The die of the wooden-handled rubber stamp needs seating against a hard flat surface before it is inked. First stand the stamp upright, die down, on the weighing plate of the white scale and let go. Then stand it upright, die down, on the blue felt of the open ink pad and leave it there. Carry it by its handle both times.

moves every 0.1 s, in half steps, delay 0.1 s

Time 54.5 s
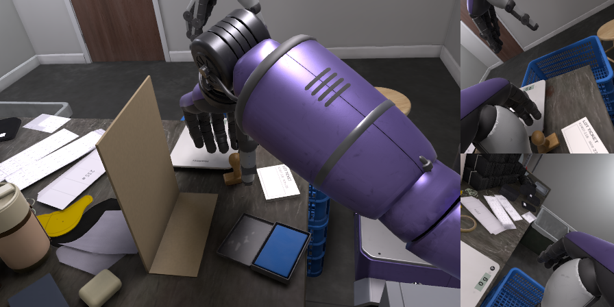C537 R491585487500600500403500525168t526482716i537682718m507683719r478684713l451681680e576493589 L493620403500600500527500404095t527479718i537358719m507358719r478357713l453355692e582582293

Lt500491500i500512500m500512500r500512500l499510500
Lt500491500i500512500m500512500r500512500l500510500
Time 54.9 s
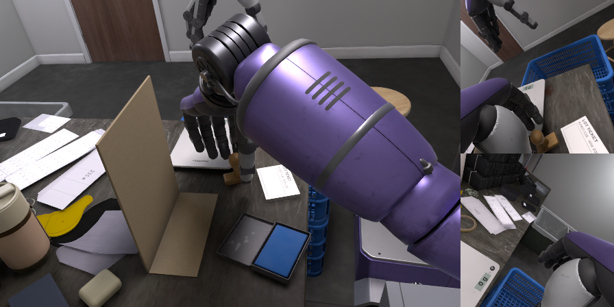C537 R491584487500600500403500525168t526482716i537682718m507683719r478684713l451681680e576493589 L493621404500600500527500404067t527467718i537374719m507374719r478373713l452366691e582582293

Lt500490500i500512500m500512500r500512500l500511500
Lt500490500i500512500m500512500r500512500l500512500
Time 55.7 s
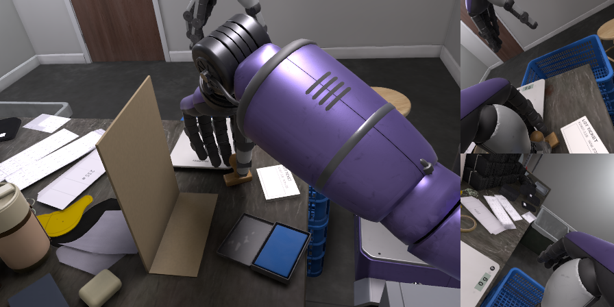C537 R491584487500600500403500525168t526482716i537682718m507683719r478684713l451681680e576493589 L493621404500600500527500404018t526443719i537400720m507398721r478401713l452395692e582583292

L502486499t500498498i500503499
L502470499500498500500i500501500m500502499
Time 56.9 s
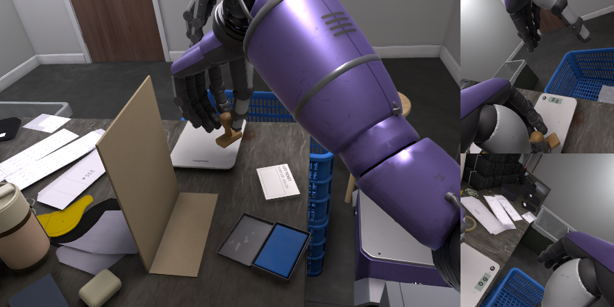C537 R491584487500600500403500525168t526482716i537682718m507683719r478684713l451681680e576493589 L487606426502600499569498428017t527444718i537402719m507400720r478407713l452404691e569586309

L440508552501468506500
L455518538501470506500
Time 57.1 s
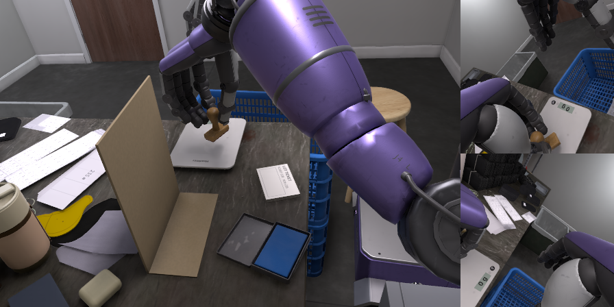C537 R491584487500600500403500525168t526482716i537682718m507683719r478684713l451681680e576493589 L479606433503600499578497438017t526444718i537402719m507400720r478407713l452404691e563587319

L475526521501476506500
L491524508501486506500
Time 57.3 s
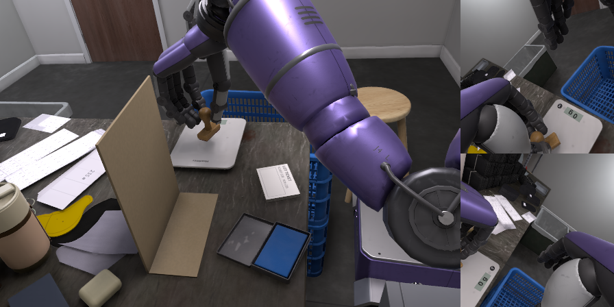C537 R491584487500600500403500525168t526482716i537682718m507683719r478684713l451681680e576493589 L474608436503600499585497447017t526444718i537402719m507400720r478407713l452404691e560589327

L500518500503494505500
L503506498
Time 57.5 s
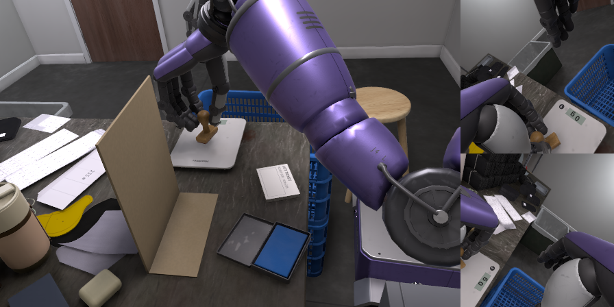C537 R491584487500600500403500525168t526482716i537682718m507683719r478684713l451681680e576493589 L473611437502600499587498451017t526444718i537402719m507400720r478407713l452404691e561591329

Lt499496499m500504498
Li500501500
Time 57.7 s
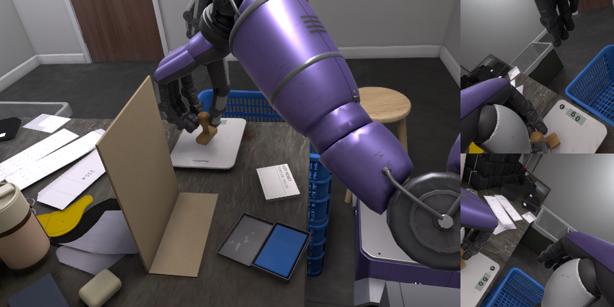C537 R491584487500600500403500525168t526482716i537682718m507683719r478684713l451681680e576493589 L473611437500600500587500451017t526444718i537402719m507400720r478407713l452404691e562592328

hold
L502498499
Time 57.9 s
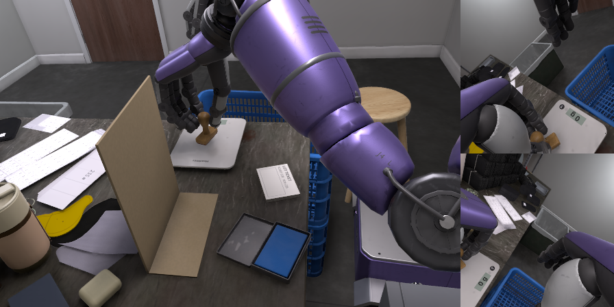C537 R491584487500600500403500525168t526482716i537682718m507683719r478684713l451681680e576493589 L473612437500600500587500451017t526444718i537402720m507400720r478407713l452404691e562592328

L502502499
L502508499
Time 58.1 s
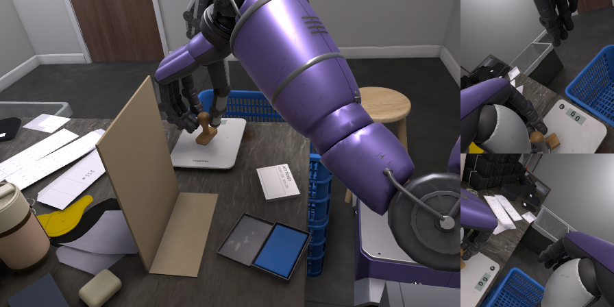C537 R491584487500600500403500525168t526482716i537682718m507683719r478684713l451681680e576493589 L473612437500600500587500451017t526444718i537402720m507400720r478407713l452404691e562592328

L502514499
L502514499
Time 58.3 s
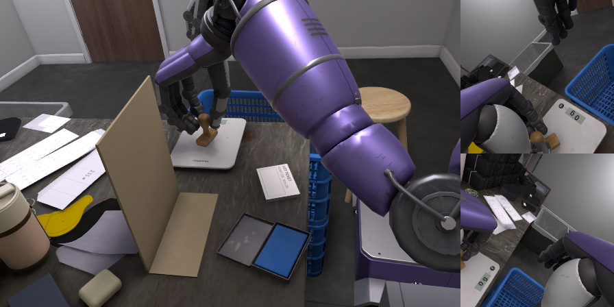C537 R491584487500600500403500525168t526482716i537682718m507683719r478684713l451681680e576493589 L473613437500600500587500451017t526444718i537402720m507400720r478407713l452404691e563592327

L503512501
L503510501
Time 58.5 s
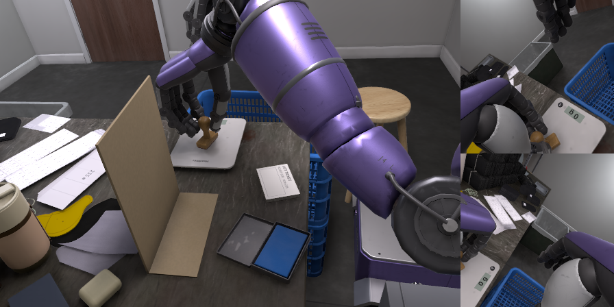C537 R491584487500600500403500525168t526482716i537682718m507683719r478684713l451681680e576493589 L473615437500600500587500451017t526444718i537402720m507400720r478407713l452404691e563593327

L502508499
hold
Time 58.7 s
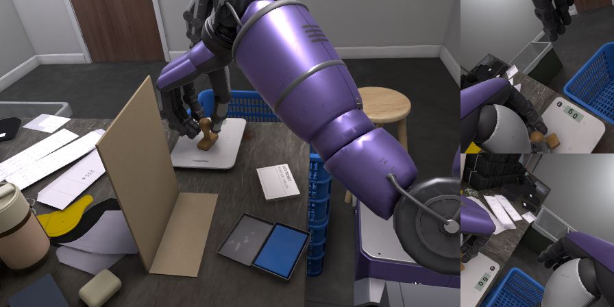C537 R491584487500600500403500525168t526482716i537682718m507683719r478684713l451681680e576493589 L473616437500600500587500451017t526444718i537402720m507400720r478407713l452404691e564593327

hold
hold
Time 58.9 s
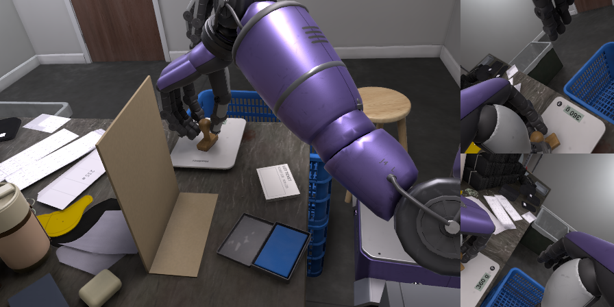C537 R491584487500600500403500525168t526482716i537682718m507683719r478684713l451681680e576493589 L473617437500600500587500451017t526444718i537402720m507400720r478407713l452404691e564594327

Lt499497500m500503499
L503500501t500499500m500501500
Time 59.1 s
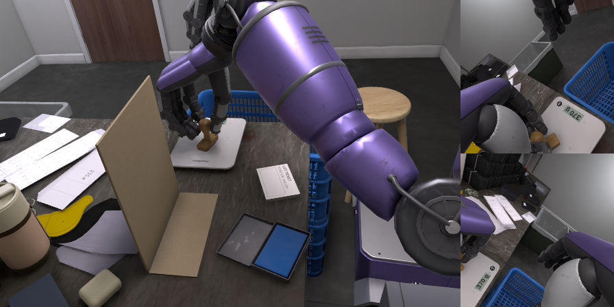C537 R491584487500600500403500525168t526482716i537682718m507683719r478684713l451681680e576493589 L473617437500600500587500451017t526444718i537402720m507400720r478407713l452404691e564594327

Lt500501500i500499500m500499500r500499500l500499500
L502498499t500502500i500497500m500498500r500497500l500497500
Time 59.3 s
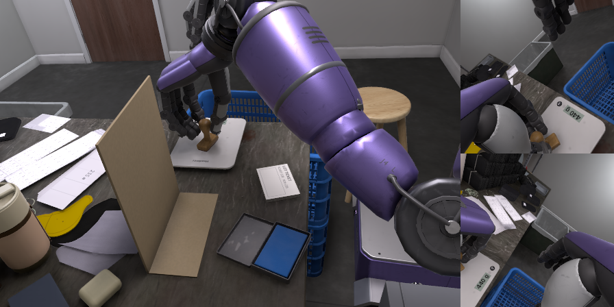C537 R491584487500600500403500525168t526482716i537682718m507683719r478684713l451681680e576493589 L473617437500600500587500451017t526445718i537402720m507400720r478407713l452404691e564594327

L502494499t500503500i500496500m500496500r500496500l500496500
L502490499t500504500i500495500m500495500r500495500l500495500
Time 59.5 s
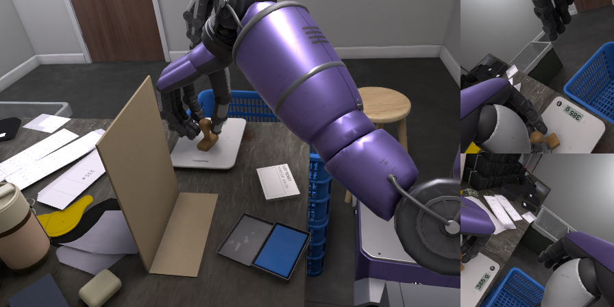C537 R491584487500600500403500525168t526482716i537682718m507683719r478684713l451681680e576493589 L473617437500600500587500451020t526446718i537401720m507399720r478405713l452402691e564594327

L502480499t500510500i500484500m500486500r500483500l498483500
L502468499t500517500i500482500m500484499r500478500l501480501
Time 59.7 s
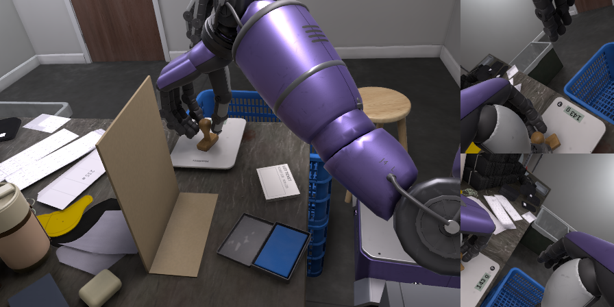C537 R491584487500600500403500525168t526482716i537682718m507683719r478684713l451681680e576493589 L473616437500600500587500451027t526449718i537397720m507395720r478402713l452398691e564593327

L502448499t500522500i499479500m501483499r500475500l499478501
L503436501t500524500i500475500m500481500r500473500l501475500
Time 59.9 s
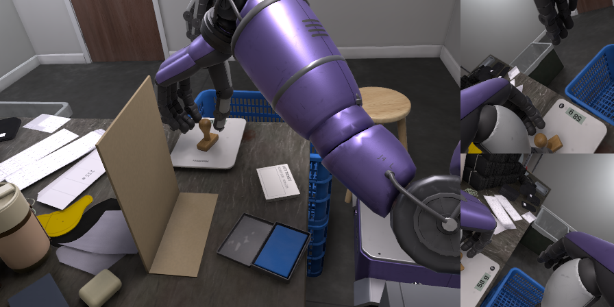C537 R491584487500600500403500525168t526482716i537682718m507683719r478684713l451681680e576493589 L473612437500600500587500451052t526461718i537383720m507383719r478385713l452382691e563592327

L503444501t500520500i500475500m500479501l500473500
L501462502t500510499m500481500r500482500
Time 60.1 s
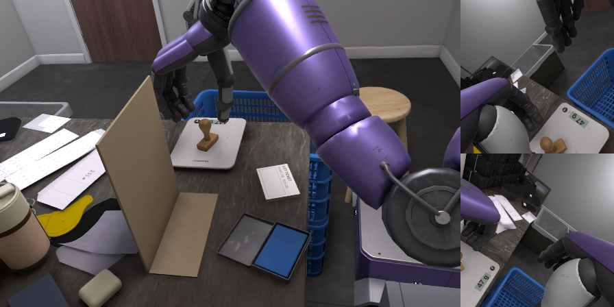C537 R491584487500600500403500525168t526482716i537682718m507683719r478684713l451681680e576493589 L473605437500600501587501451082t526476718i537366720m507370719r478367713l451365692e560590328

L500482500t500502500l500491499
L502494499t500499500
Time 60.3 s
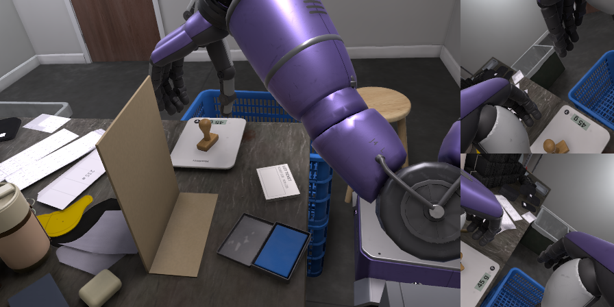C537 R491584487500600500403500525168t526482716i537682718m507683719r478684713l451681680e576493589 L473601437500600500587500451100t526482718i537356720m507357719r478358713l452352692e558588329

hold
L502496499
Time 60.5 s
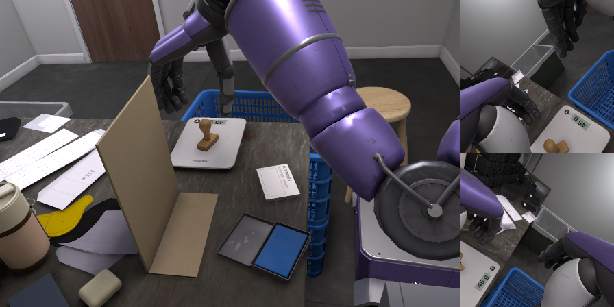C537 R491585487500600500403500525168t526482716i537682718m507683719r478684713l451681680e576493589 L473601437500600500587500451100t526482718i537355720m507355719r478355713l452351691e558588329

L502498499t500495500i500504500m500504500r500504500l500505500
L502508499t500487500i500512500m500512500r500512500l500513500
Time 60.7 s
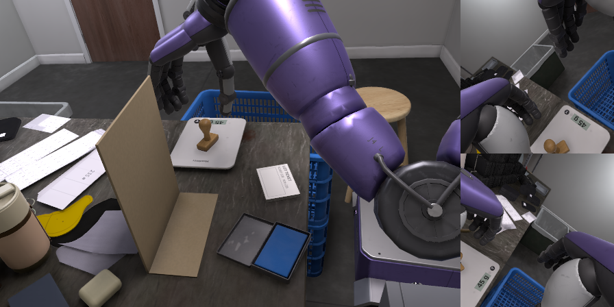C537 R491584487500600500403500525168t526482716i537682718m507683719r478684713l451681680e576493589 L473601437500600500587500451100t526481718i537355720m507355719r478355713l452351691e558588329

L504522500i500512500m500512500r500512500l500513500
L503532498t500490500i500512500m500512500r500512500l500513500
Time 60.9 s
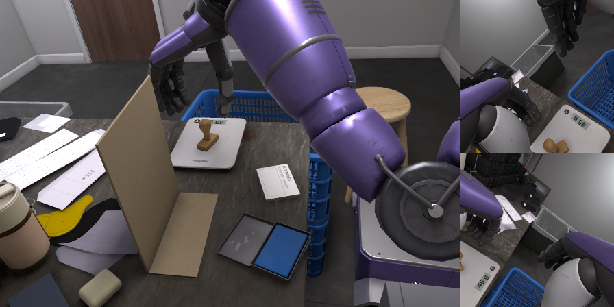C537 R491584487500600500403500525168t526482716i537682718m507683719r478684713l451681680e576493589 L473603437500600500587500451083t526473718i537363720m507363719r478363713l452361691e558588329

L503538498t500491500i500513500m500512500r500512500l500513500
L505542497t500491500i500513500m500512500r500513500l500513500
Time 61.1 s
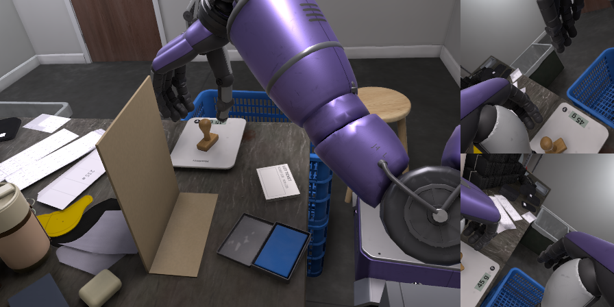C537 R491584487500600500403500525168t526482716i537682718m507683719r478684713l451681680e576493589 L473607436500600500587500451071t526468718i537370720m507370719r478370713l452368691e560590329

L505542497t500490500i500513500m500512500r500513500l500513500
L503534498t500489500i500513500m500512500r500513500l500512500
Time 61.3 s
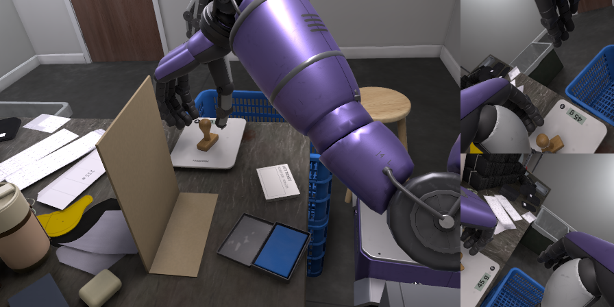C537 R491584487500600500403500525168t526482716i537682718m507683719r478684713l451681680e576493589 L474612436501600500587500451056t526461718i537380720m507379719r478379713l452378691e562592328

L503524498t500489500i500513500m500512500r500513500l500512500
L504512500t500488500i500513500m500512500r500513500l500512500
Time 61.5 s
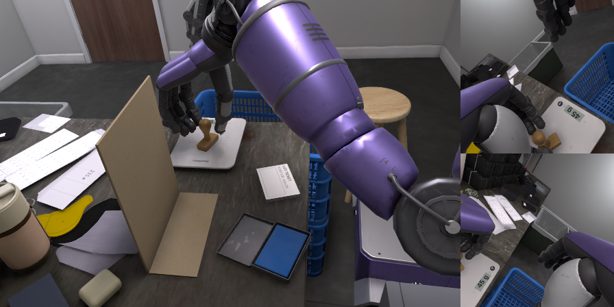C537 R491584487500600500403500525168t526482716i537682718m507683719r478684713l451681680e576493589 L474616436500600500587500451041t526454718i537388720m507387719r478387713l452386691e564593327

Lt500488500i500513500m500512500r500512500l500511500
Lt500488500i500507500m500506500r500506499l500505500
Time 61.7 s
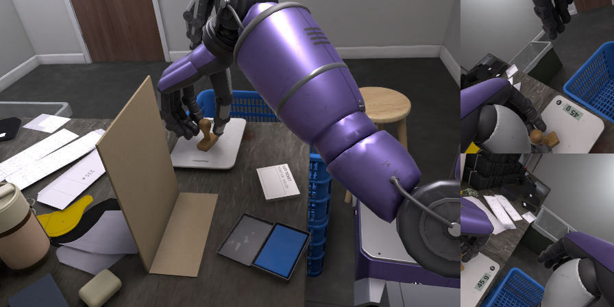C537 R491584487500600500403500525168t526482716i537682718m507683719r478684713l451681680e576493589 L474617436500600500587500451025t526447718i537396720m507395720r478396713l451394691e565594326

Lt500488499i500505499m500506499r500504499l500503500
Lt500498499m500501499r500505500l500505500
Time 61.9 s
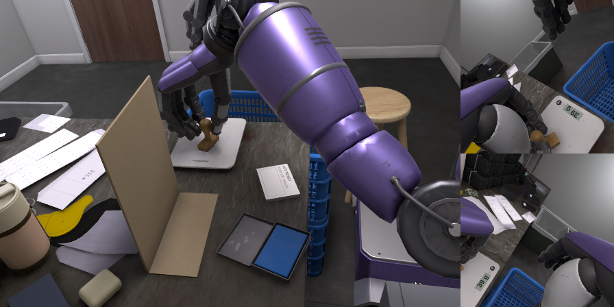C537 R491584487500600500403500525168t526482716i537682718m507683719r478684713l451681680e576493589 L474617436500600500587500451016t526442719i537400720m507398720r478400713l451397691e565594326

Lt500496498i499506498m500503499
L502496499t500493497i499507498m500504498
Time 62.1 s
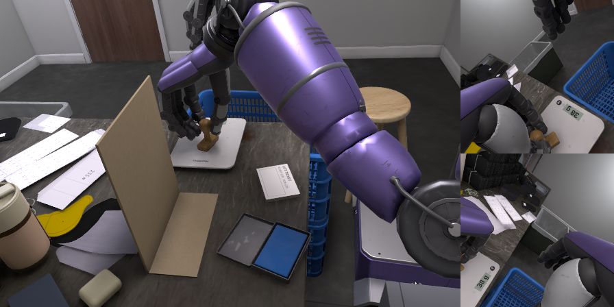C537 R491584487500600500403500525168t526482716i537682718m507683719r478684713l451681680e576493589 L474617436500600500587500451016t526442718i537401720m507398720r478403713l451401691e565594326

R505498504500492500500 L502484499t501493498i500505499m500503499
R506498510500484500500 L502468499t501494498m500502499
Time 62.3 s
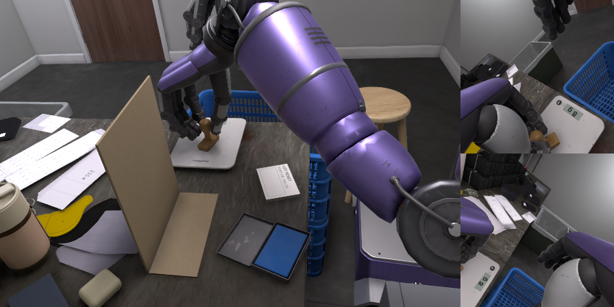C537 R491585487500600500403500524168t526482716i537682718m507683719r478684713l451681680e576493589 L474617436500600500587500451015t526441718i537402720m507399719r478405713l452402691e565594326

R509496523498480501500 L501444502t500495498i500504498
R508496530498476501500 L504426500t500496499
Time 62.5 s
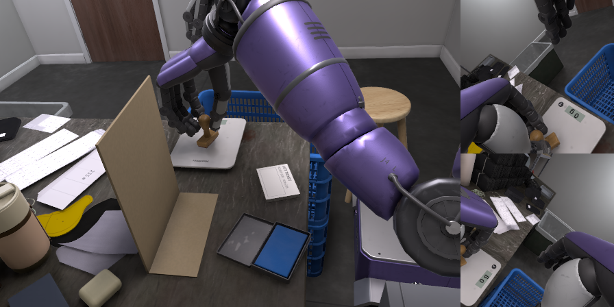C537 R492585488500600501401500517168t526481716i537682718m507683719r478684713l451681680e577493592 L474612436500600500587500451015t527441718i537402720m507399719r478405713l452402691e564593326

R511498531498472501500 L517412490i499503499
R511498531499474498500 L532410476
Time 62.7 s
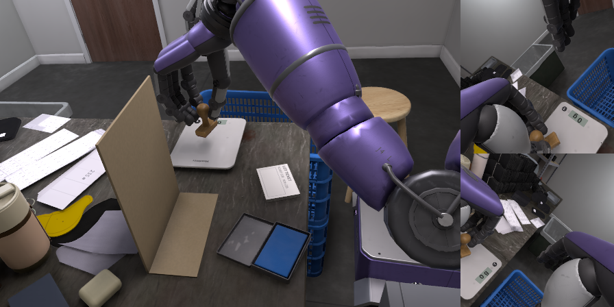C537 R493584492499600501400499506168t526481716i537682718m507683719r478684713l451681680e580494598 L475604436500600501587501451015t526442717i537402719m507399719r478405713l452402691e561590327

R509498523499478498500 L548416463
R506496515498484501500 L561424453t500496499i500503499
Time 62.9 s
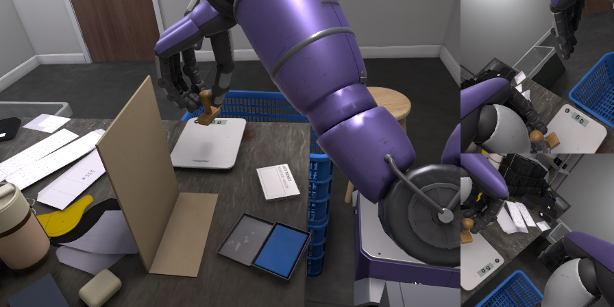C537 R494584495500600501400500496168t526481716i537682718m507683719r478684713l451681680e583494604 L479594433499600501587501451015t526442718i537402720m507399719r478405713l452402691e559587326

R505498509498492501500 L566432447498502497500
L570440441
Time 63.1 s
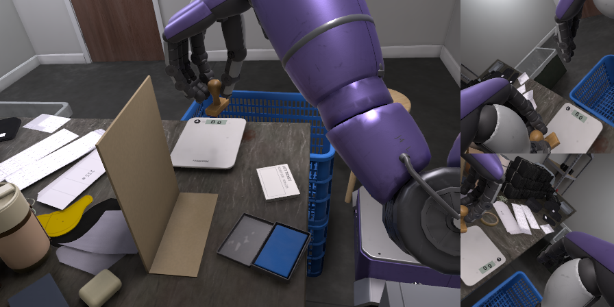C537 R494584496500600500401500490168t526481716i537682718m507683719r478684713l451681680e585495608 L485586427498600501587503451015t526442718i537402720m507399719r478405713l452402691e559585322

R502498499 L567450433
L564458423
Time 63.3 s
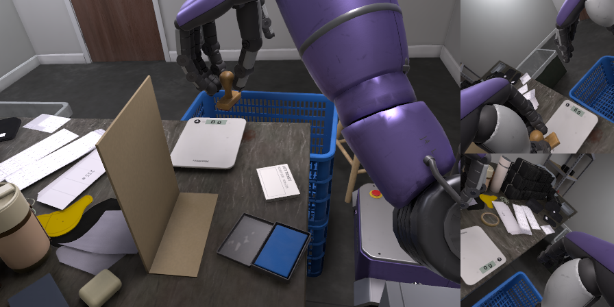C537 R494584497500600500401500490168t526481716i537682718m507683719r478684713l451681680e586495609 L493580421497600502587503451015t526442718i537402720m507399719r478405713l452402691e561583317

L559470415496502493500
L556480409
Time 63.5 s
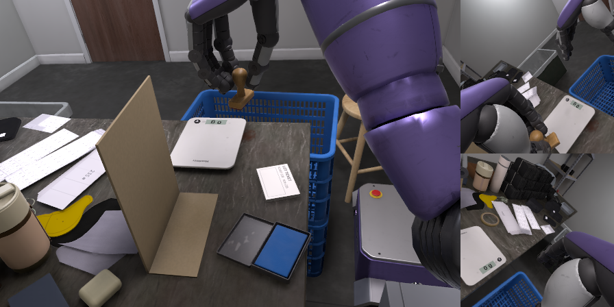C537 R494584496500600500401500490168t526481716i537682718m507683719r478684713l451681680e586495609 L500575412497600502587504451015t526442718i537402720m507399719r478405713l452402691e564581309

L550494403
L541504400e563492433
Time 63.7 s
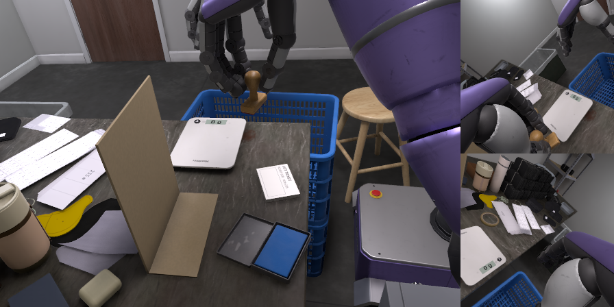C537 R494584496500600500401500490168t526481716i537682718m507683719r478684713l451681680e586495609 L506574402497600501587503450015t526442718i537402720m507399719r478405713l452402691e571579300

L530516406
L523522417e557504459
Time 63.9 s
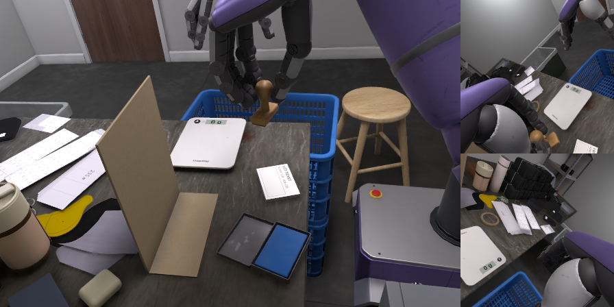C537 R494584496500600500401500490168t526481716i537682718m507683719r478684713l451681680e586495609 L510574391497600502586503450015t526442718i537402720m507399719r478405713l452402691e580578291

L516528421e550522482
L511536424e548526491
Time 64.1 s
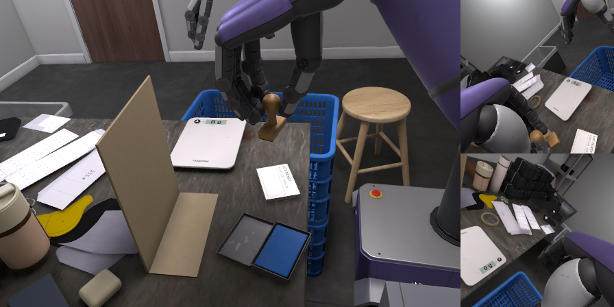C537 R494584496500600500401500490168t526481716i537682718m507683719r478684713l451681680e585495609 L512577382498600502586503450015t526442718i537402720m507399719r478405713l452402691e591579284

L507542429e546516487
L502546429e546514487
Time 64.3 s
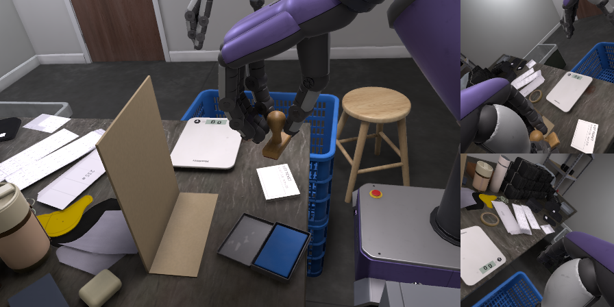C537 R494584496500600500401500490168t526481716i537682718m507683719r478684713l451681680e586495609 L513581374498600502586503450015t526442718i537402720m507399719r478405713l452402691e600584282

L500552428494502497500e549516492
L498564429e551520496
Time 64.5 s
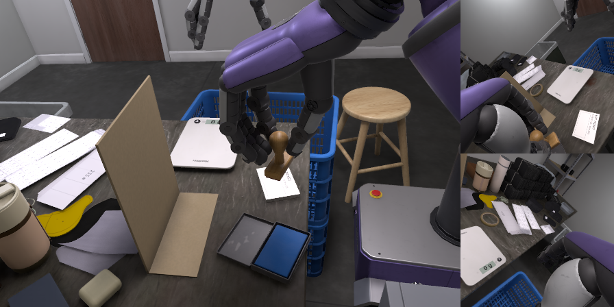C537 R494584496500600500401500490168t526481716i537682718m507683719r478684713l451681680e586495609 L513585368499600502587502450015t526442718i537402720m507399719r478405713l452402691e608587281

L496578433
L498584445
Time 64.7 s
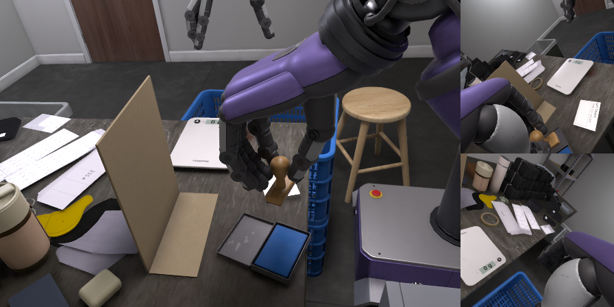C537 R494584496500600500400500490168t526481716i537682718m507683719r478684713l451681680e586495609 L512594358499600502586502449015t526442718i537402720m507399719r478405713l452402691e617591281

L501582467
L503570485
